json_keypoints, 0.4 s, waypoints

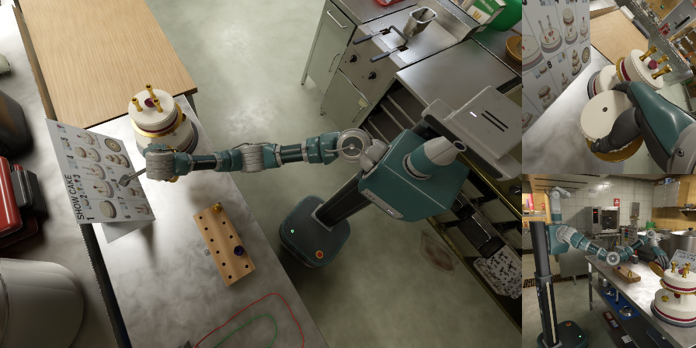R 484 -647 1016, -1 -3 -100, -27 -96 3, 96, tips 16 -8 123, 21 112 119, 4 111 123, -12 109 121, -28 106 100. Base. Camera 567 -174 1822, -35 -21 -91, -65 75 8
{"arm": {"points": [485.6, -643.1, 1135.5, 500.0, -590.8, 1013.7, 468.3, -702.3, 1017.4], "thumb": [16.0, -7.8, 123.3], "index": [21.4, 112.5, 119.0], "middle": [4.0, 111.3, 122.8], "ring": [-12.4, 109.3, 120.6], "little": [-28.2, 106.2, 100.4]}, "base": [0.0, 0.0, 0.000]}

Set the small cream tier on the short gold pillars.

{"arm": {"points": [512.8, -657.6, 1152.0, 510.7, -603.2, 1031.8, 484.2, -709.8, 1034.2], "thumb": [13.0, 11.2, 125.3], "index": [21.0, 103.8, 122.3], "middle": [5.2, 98.4, 124.7], "ring": [-11.4, 104.3, 122.1]}, "base": [0.3, -0.1, 0.000]}
